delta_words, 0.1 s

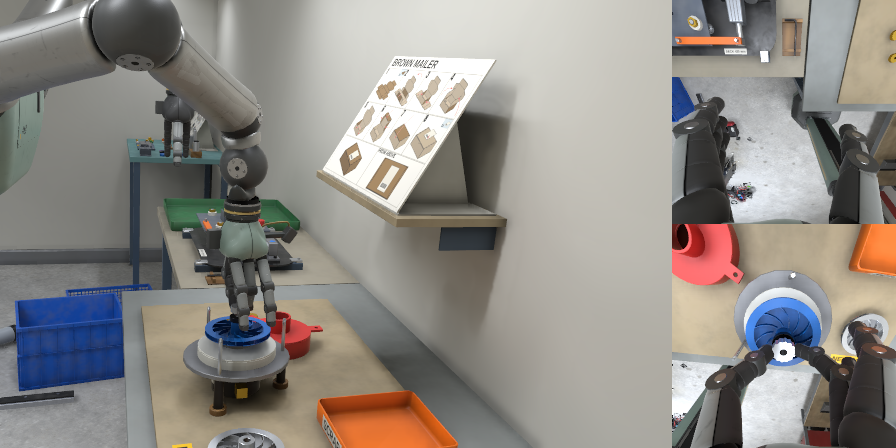R -132 400 1041, 1 100 -1, 50 -1 -86, 20, tips 0 -20 145, 23 79 145, 0 18 146, -23 78 145. L -376 249 1628, 0 100 0, 24 0 -97, 126, tips 0 76 145, 23 -74 147, 0 -74 147, -23 -74 147. Base. Camera 572, 2 23 97, 100 -8 0

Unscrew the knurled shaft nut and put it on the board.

R up 1 ccw 28 close 15t500516493i500500500m500477490r500500500 L right 0 tipaway 0 B500500500
